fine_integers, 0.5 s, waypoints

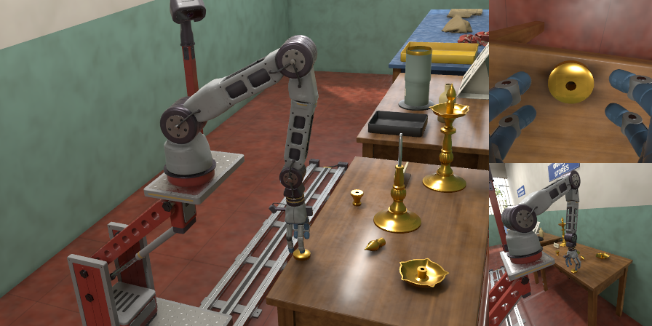R 557 55 798, 5 0 -100, -16 99 0, 72, tips 19 -44 147, 18 44 147, -18 43 147, -18 -44 147. Base. Camera 1136 -1491 1844, -40 82 -41, 91 41 -7
55734,5538,79807,-2494,30830,1,7169,1856,-4380,14690,1842,4389,14676,-1842,4303,14713,-1842,-4372,14668,0,0,0

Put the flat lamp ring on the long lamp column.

56623,5678,75726,-2494,30815,5,7242,1855,-4398,14691,1842,4423,14676,-1842,4338,14714,-1842,-4425,14667,1,19,0
